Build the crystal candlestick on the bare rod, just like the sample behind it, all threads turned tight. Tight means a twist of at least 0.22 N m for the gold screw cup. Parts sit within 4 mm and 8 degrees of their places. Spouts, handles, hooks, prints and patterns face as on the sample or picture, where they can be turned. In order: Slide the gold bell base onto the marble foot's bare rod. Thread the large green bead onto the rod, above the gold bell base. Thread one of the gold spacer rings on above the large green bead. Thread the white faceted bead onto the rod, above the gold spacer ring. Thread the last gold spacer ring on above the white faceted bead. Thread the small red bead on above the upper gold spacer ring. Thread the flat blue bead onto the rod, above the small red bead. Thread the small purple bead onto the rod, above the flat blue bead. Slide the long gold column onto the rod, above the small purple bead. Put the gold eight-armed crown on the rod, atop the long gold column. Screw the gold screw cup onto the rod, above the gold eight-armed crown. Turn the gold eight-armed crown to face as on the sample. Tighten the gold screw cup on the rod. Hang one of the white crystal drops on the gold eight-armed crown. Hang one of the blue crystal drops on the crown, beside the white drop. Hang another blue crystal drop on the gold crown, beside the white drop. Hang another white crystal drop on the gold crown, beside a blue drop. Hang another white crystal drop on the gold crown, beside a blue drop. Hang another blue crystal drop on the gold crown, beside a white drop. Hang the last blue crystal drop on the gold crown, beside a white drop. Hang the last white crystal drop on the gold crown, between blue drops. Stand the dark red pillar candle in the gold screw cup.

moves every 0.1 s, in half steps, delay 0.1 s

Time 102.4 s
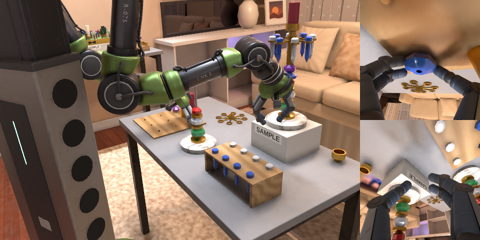C522 R564587456504594534401500512031t500476646i512524647m488524647e460549426 L509630563543590500492504600042t500530630i512469631m488472631e418547505

Lt500488495i500513496m500508497
hold
hold
L498478496m500505498
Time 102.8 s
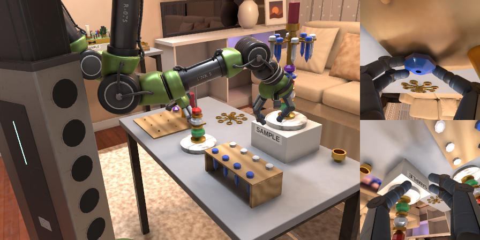C522 R564587456504594534401500512031t500476646i512524647m488524647e460549426 L509630563543590500492504600039t500528629i512469631m488475630e418547505

L499450495
L499414478
L500386461
L501372443498500499500
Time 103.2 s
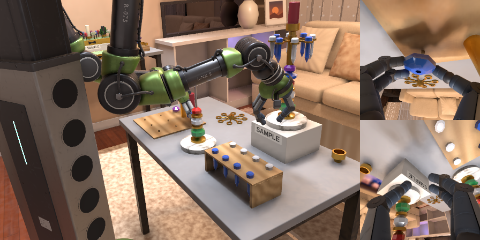C522 R564587457504594534401500512031t500476646i512524647m488524647e460549426 L509622562543591500491504600039t500528629i512469631m488475630e415548503

L500366431
L501366427497500498500
L500368424
L501366422497500498500
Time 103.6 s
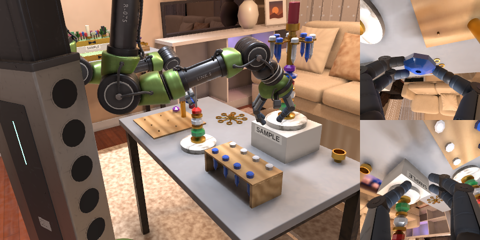C522 R564587456504594534401500512031t500476646i512524647m488524647e460549426 L509601551543590499491505600039t500528629i512469631m488475630e409550498

L501366422497500498500
L499366421497500498500
L499366421497500498500
L499366421497500498500
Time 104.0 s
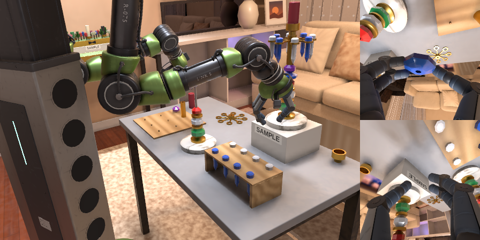C522 R564587456504594534401500512031t500476646i512524647m488524647e460549426 L509580539544590498491506599039t500528629i512469631m488475630e407551495

L501366422495500497500
L504366424
L512370426
L534388437497502498500
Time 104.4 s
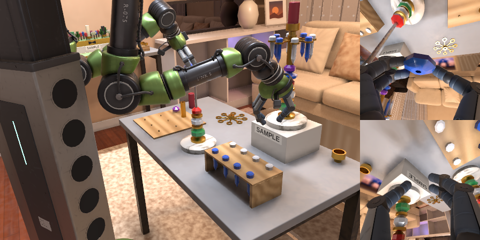C522 R564587456504594534401500512031t500476646i512524647m488524647e460549426 L510559527545589497491508599039t500528629i512469631m488475630e411550494

L552412445
L534456437497500498500
L504498424
L481526425
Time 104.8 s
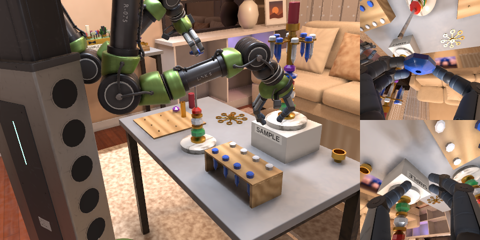C522 R564587456504594534401500512031t500476646i512524647m488524647e460549426 L516546518546589495492509599039t500528629i512469631m488475630e422547493

L473534438
L480526463
L488516481498502499500t500490496i500513495
hold
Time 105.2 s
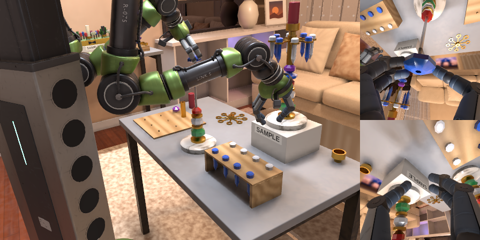C522 R564586456504594534401500512031t500476646i512524647m488524647e460549426 L513550509546588495491510599039t500528629i512469631m488475630e417548490

hold
L498502499500500500500
hold
hold
hold
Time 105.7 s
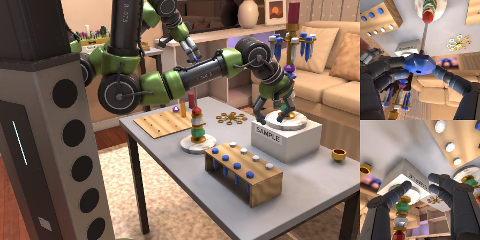C522 R564587456504594534401500512031t500476646i512524647m488524647e460549426 L512551508546588495492510599039t500528629i512470631m488475630e416549490

L497504501500498500500
L497506501501496498500
L497508501501494498500
L498510499503494499500
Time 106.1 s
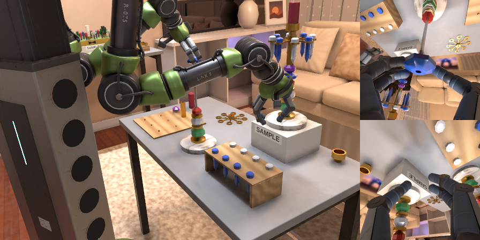C522 R564587456504594534401500512031t500476646i512524647m488524647e460549426 L512551508547588495491510599039t500528629i512470631m488475630e416549490

L498510499
L498512499
L498514499
L498516499
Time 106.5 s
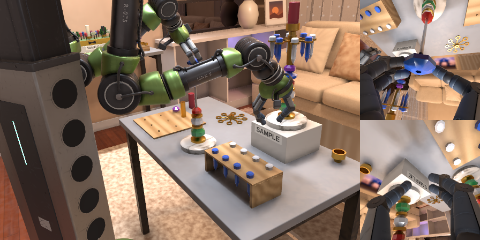C522 R564587456504594534401500512031t500476646i512524647m488524647e460549426 L513553508547588497489509599039t500528629i512470631m488475630e416549489

L497516498
L497514498
L496510500
hold
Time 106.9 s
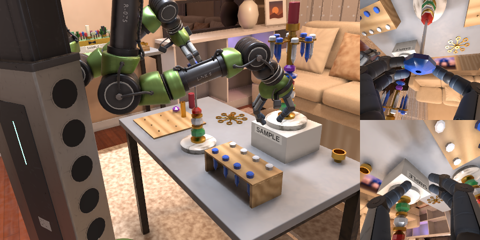C522 R564587456504594534401500512031t500476646i512524647m488524647e460549426 L513555508547588497488509599039t500528629i512470631m488475630e415549489

hold
hold
L498524499
L498550499
L498584499
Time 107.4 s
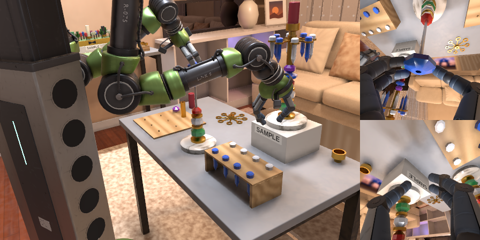C522 R564587456504594534401500512031t500476646i512524647m488524647e460549426 L513556508547588497488509599039t500528629i512470631m488475630e414549489

L498608499
L498622499
L498626499
L497614501
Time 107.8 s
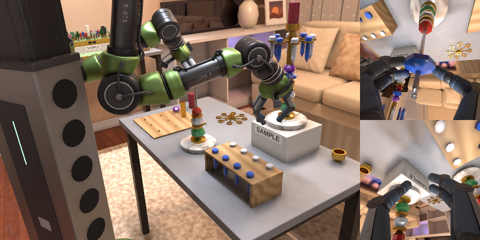C522 R564587456504594534401500512031t500476646i512524647m488524647e460549426 L513571508546589497488509599039t500528629i512470631m488475630e408551489

L497596501
L497574501
L498554499
L498540499
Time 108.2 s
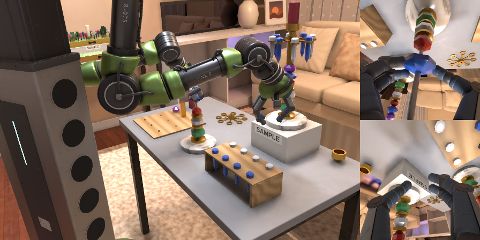C522 R564587456504594534401500512031t500476646i512524647m488524647e460549426 L513587508547588497488509599039t500528629i512470631m488475630e404551489

L498528499t500493498i500511496m500504498
L498518499t500497499i500504499m500501499
Lt500501500i500499500m500499500
Lt500502500i500498500m500498500
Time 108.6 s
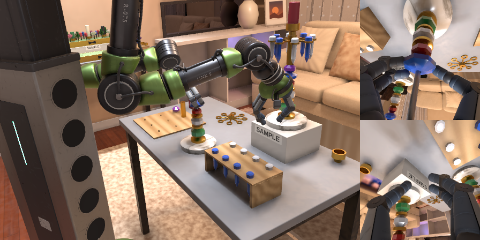C522 R564587456504594534401500512031t500476646i512524647m488524647e460549426 L513592508547588497489509599039t500529630i512469631m488475630e403552489

Lt500503500i500497502m500496500
Lt500504501i500496504m500495500
Lt500506505i500495507m500492505
Lt500504504i500499503
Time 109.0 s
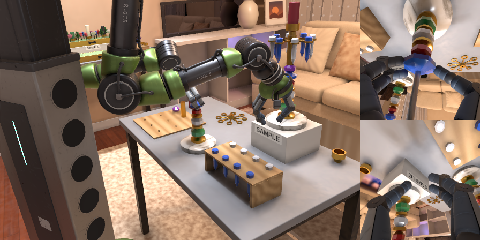C522 R564587456504594534401500512031t500476646i512524647m488524647e460549426 L513592508547588497488509599046t500532630i512466633m488472630e403552489

Li500501500m500495504
hold
hold
hold
L469492494i500500499
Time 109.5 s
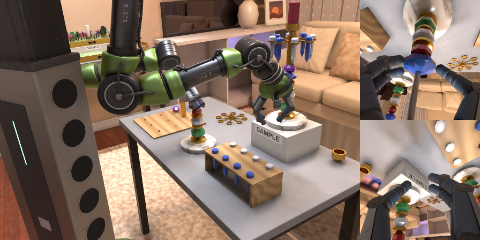C522 R564587456504594534401500512031t500476646i512524647m488524647e460549426 L513592508547588497488509599054t500536634i512465635m488465635e403552489

L437480489t500496496i500504495m500504496
L400468486t500495496i500505496m500505496
L378460492i500505497
L375458521502500501500i500501499m500501499
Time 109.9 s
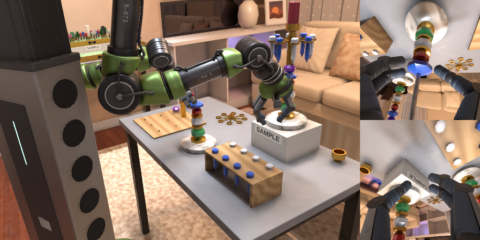C522 R564587456504594534401500512031t500476646i512524647m488524647e460549426 L503589507547588497488509599046t500532630i512469631m488469631e396552488

L393460554i500501499m500501499
L436472595m500501500
L479486622503500502500i500501500
L506502639
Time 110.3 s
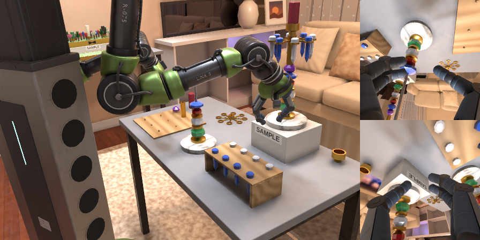C522 R564586456504594534401500512031t500476646i512524647m488524647e460549426 L488583516547588498489509599044t500531630i512470630m488470631e381552487

L512516648505502503500
L504526650
L491534649505500503500
L478542647
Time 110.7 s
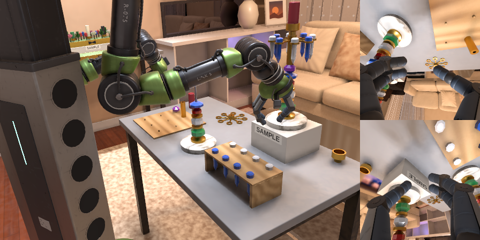C522 R564587456504594534401500512031t500476646i512524647m488524647e460549426 L490585539545589498490507599043t500531630i512471631m488471631e388552487

L468546645505500503500
L462550642
L459554640505500503500
L462558639
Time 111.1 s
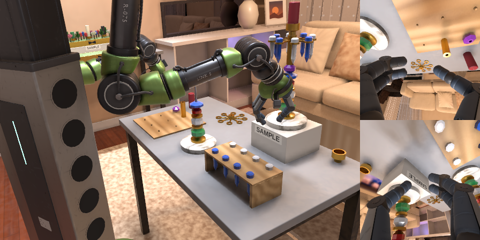C522 R564587456504594534401500512031t500476646i512524647m488524647e460549426 L486592561544590499490506599043t500531630i512471631m488471631e394552491

L469562639506500501500
L485568634
L504574627
L526582607503500502500
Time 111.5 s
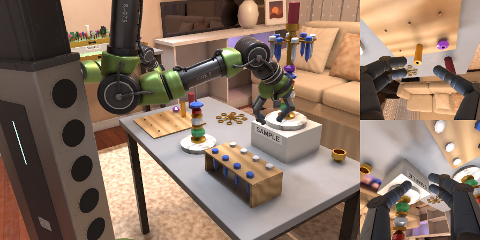C522 R564587456504594534401500512031t500476646i512524647m488524647e460549426 L482602583543590501490503599043t500531630i512471631m488471631e400551499

L541584586
L541578558503500502500
L531564534
L517544514
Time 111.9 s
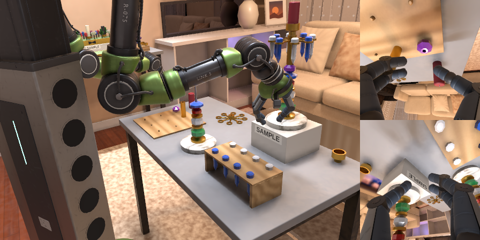C522 R564587457504594534401500512031t500476646i512524647m488524647e460549426 L487614597542591502490502599043t500531630i512471631m488471631e410547512

hold
hold
hold
hold
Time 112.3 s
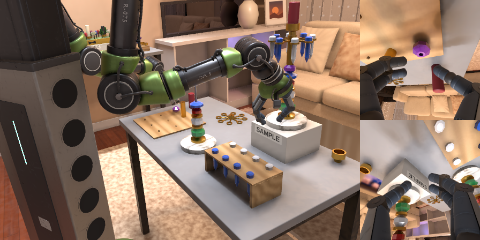C522 R564586456504594534401500512031t500476646i512524647m488524647e460549426 L489618598542591503490502599043t500531630i512471631m488471631e413546515

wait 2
L500518500
L500534500
L500548500
L500550500
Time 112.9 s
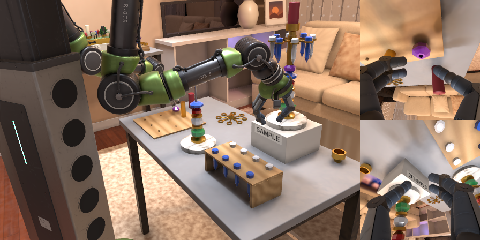C522 R564587456504594534401500512031t500476646i512524647m488524647e460549426 L489620598542591503490502599043t500531630i512471631m488471631e413545516

L500544500
L498536499
L498528499
L498520499
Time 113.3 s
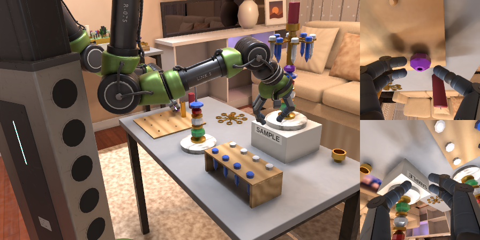C522 R564587457504594534401500512031t500476646i512524647m488524647e460549426 L489627598542591503490502599043t500531630i512471631m488471631e415544518

hold
hold
hold
Lt500496500i500504500m500504500
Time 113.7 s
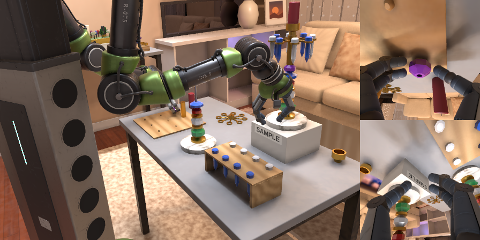C522 R564587456504594534401500512031t500476646i512524647m488524647e460549426 L489630598542591503490502599043t500531630i512471631m488471631e416543519

Lt500488500i500512500m500512500
Lt500488500i500512500m500512500
Lt500488500i500511500m500511500
Lt500498497i500501498m500501498
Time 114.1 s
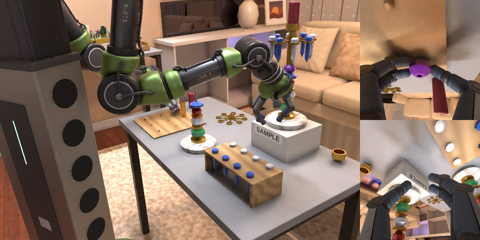C522 R564587456504594534401500512031t500476646i512524647m488524647e460549426 L489629598542591503490502599030t500524631i512478632m488478632e416543519

Lt500493494i500503496m500503496
Lt500490492i500506495m500506495
hold
L500502500t500490496i500509497m500509497
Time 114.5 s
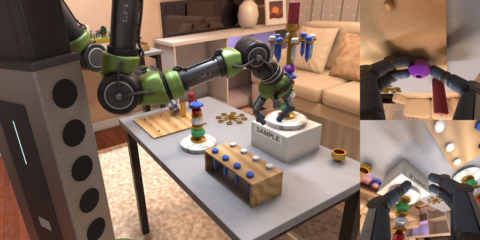C522 R564587457504594534401500512031t500476646i512524647m488524647e460549426 L489630598542591503490502599029t500523628i512477630m488477630e416543519

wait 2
Lt500491496
hold
L500498500
L500478500
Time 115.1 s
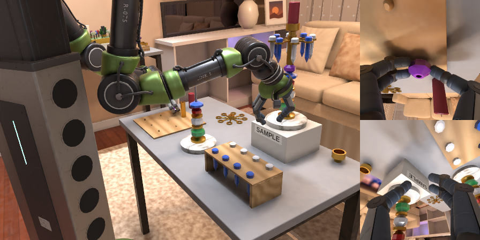C522 R564587456504594534401500512031t500476646i512524647m488524647e460549426 L489630598542591503490502599029t500523628i512477630m488477630e416543519

L499452497
L500416493500504500500
L501388487500510500500
L504372470500516500500
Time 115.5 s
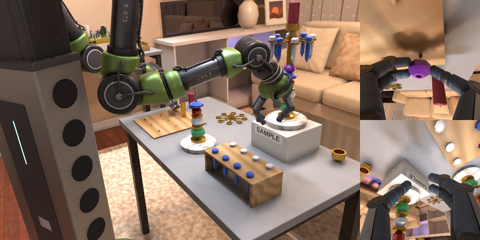C522 R564587457504594534401500512031t500476646i512524647m488524647e460549426 L489624598542591503490502600029t500523628i512477630m488477630e414545517

L506368453500520500500
L509376429499524502500
L511388409497526501500
L513402392497528501500
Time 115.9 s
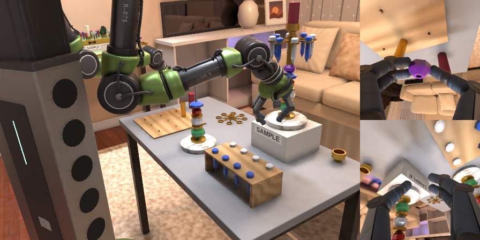C522 R564587456504594534401500512031t500476646i512524647m488524647e460549426 L490604592542591499499501600029t500523628i512477630m488477630e409548510

L517414383497530501500
L518420376499530502500
L520424376499530502500
L521424374499532502500
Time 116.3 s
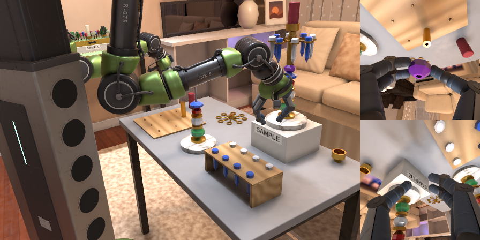C522 R564587456504594534401500512031t500476646i512524647m488524647e460549426 L492589575540591492515502599029t500523628i512477630m488478630e405550502

L525424376497532501500
L527424377497532501500
L528422378497532501500
L531420377497530501500
